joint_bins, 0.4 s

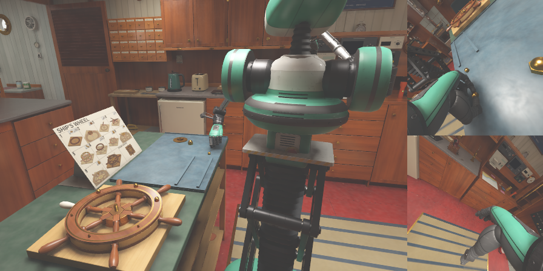R joints 91 0 -46 62 36 -101 40, 596 14 471, 0 0 -100, 100 0 0, 96, tips 15 -12 123, 21 106 124, 4 106 125, -13 107 122, -28 104 102. L joints 92 5 143 69 33 70 -33, 336 446 9, 0 0 -100, 99 17 0, 3, tips 18 -33 106, 18 -59 108, 7 -44 65, -9 -40 58, -21 -40 52. Torso joints 376. Base. Camera -876 -70 558, 85 40 -34, 42 -91 -2

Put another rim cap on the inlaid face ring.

128 128 128 128 128 128 128 255 128 128 128 128 128 128 128 128 128 128 128 128 128 128 128 167 115 120 197 131 112 110 0 128 128 128 128 128 128 128 127 127 127 127 128 128 127 127 128 128 128 128
